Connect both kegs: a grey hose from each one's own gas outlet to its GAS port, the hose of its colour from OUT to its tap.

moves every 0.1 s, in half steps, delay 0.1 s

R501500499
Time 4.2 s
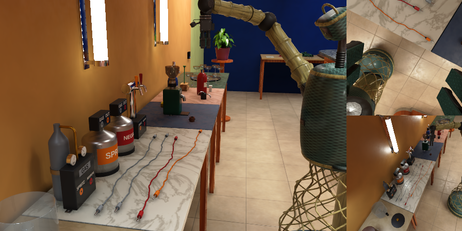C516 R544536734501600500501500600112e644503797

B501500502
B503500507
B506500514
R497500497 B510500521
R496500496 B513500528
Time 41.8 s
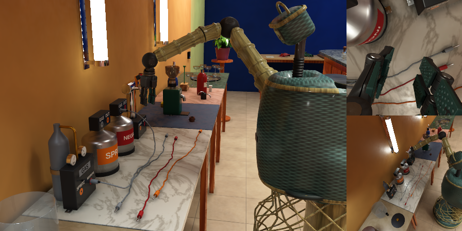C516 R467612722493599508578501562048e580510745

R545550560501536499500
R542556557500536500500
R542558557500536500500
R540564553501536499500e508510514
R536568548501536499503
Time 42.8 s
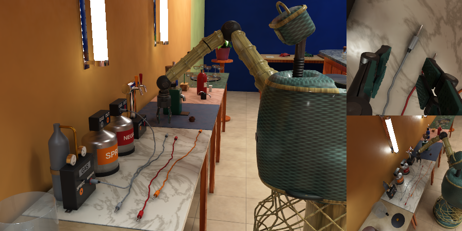C516 R487649749500599510600500497050e580516751

R508558511500524500500e468516495
R506540506500518500500e475512494
R501528501500510500500e482510496
R501512499501504501500e492504497
R500504497
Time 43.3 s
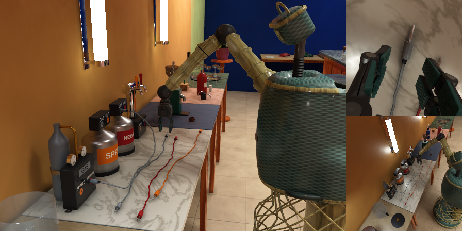C516 R488660751502599510598500482050e574519750

R500498497500500500500
hold
R500502500
R501518499500496500500
R501534496500494500483
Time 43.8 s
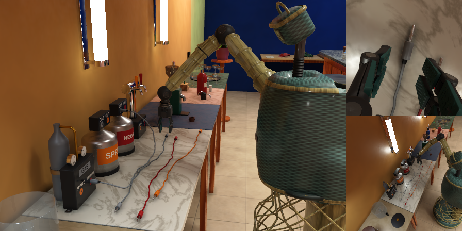C516 R488661751502599510598500482050e574519750

R501536496501494499500e482518501
R501532496
R503526497500498500500
R501518499
R500512497
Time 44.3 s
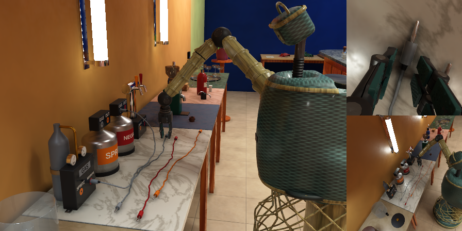C516 R489670750502599510599499486033e569523750

R500508497
hold
hold
R500504500500498500490
R501504499500498500490
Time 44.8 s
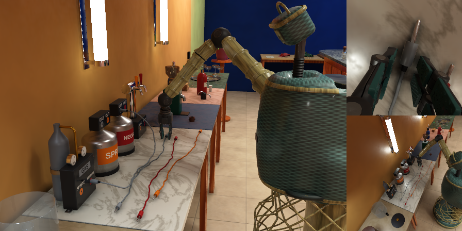C516 R488671750502599510599500486033e568524750

R501504499501500501469
hold
hold
R497504500
hold
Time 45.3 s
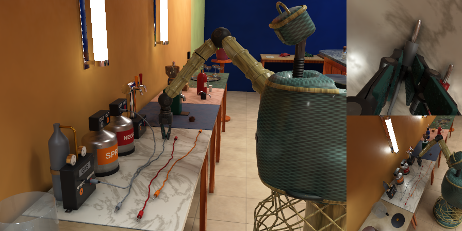C516 R489671750502599511599500487016e568524749

hold
R500484497500496500500
R503464492500490500500e527484507
R507440482500484500500e540474509
R510426470500480500500e545464500
R510414456500476500500e547458493
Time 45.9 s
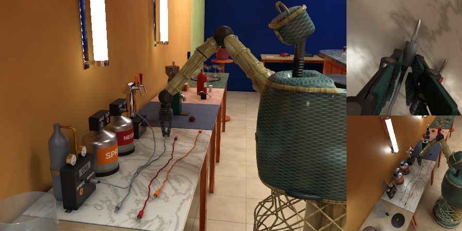C516 R489664748500599511600500494016e573520750

R510408448500474500500e550458491
R508408442499474499500e545460489
R502412436500474497500e538466488
R496414431501472499500e530470485
R492418426500472500500e523472483
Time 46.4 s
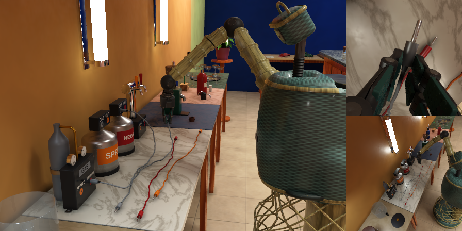C516 R491637732498599511598500521016e587507746

R487422423499472499500e512476480
R482428419499472499500e500480477
R473436415499472499500e490484476
R467442412499472499500e479486473
R463450411500472500500e469488469
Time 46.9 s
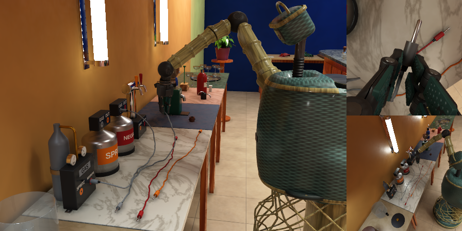C516 R486617709496599510588499547016e586501739

R460456408499474501500e464492466
R456466406499474501500e455496463
R453472406499472501500e450498460
R452480405500472500500e444502457
R450486403500472500500e441506454
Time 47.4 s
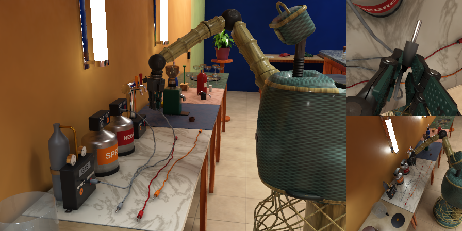C516 R473607684493599508573499569016e573499728

R450492403499472501500e440508453
R450496403499472501500e440512453
R450500403499472501500e437516450
R450506403499474501500e437518447
R450510403499474501500e438522446
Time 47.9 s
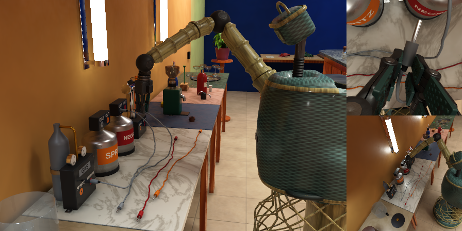C516 R459605657492599506552499585016e556503713

R453512403499472501500e440526444
R453512406499472501500e440528444
R454514410499474501500e444530446
R460516425499478501500e451528453
R467514443499482501500e461526463
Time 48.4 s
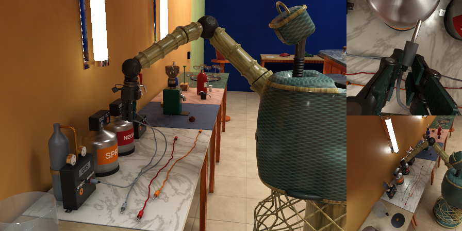C516 R447609633491600503531500595016e542509700

R471508464499486501500e472522477
R476506481500490500500
R487504493
R496500499
hold
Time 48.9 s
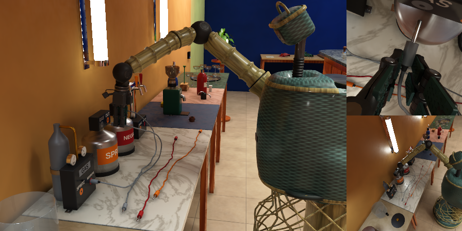C516 R440611624491600502519500598016e535514694

hold
hold
hold
R492502500
R483504500
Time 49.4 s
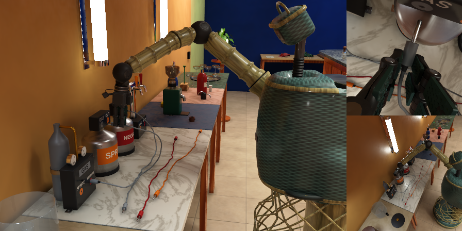C516 R440611624491600502519500598016e534514693

R480504500
R482500501500498503500
R486498503
R489498503
hold
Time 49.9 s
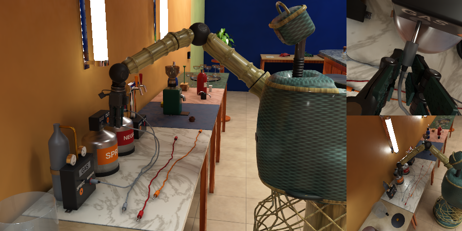C516 R435612625490599502518500598016e532516692

hold
hold
hold
R490500501
R482500504
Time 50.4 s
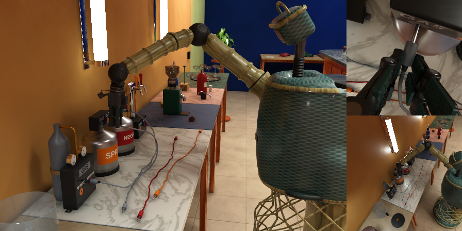C516 R434612625490599502518500598016e532517692

R480500505500502503500
R476502507e493510501
R474502508e492512500
R476502507e493508499
R472502508e493508496
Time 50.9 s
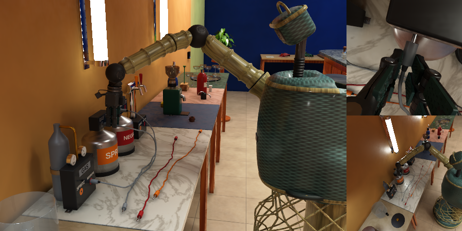C516 R431612625490599502519500598016e530519692

R465502510e496506496
R463504511501500507500e494506497
R466504511501502510500
hold
R477502508
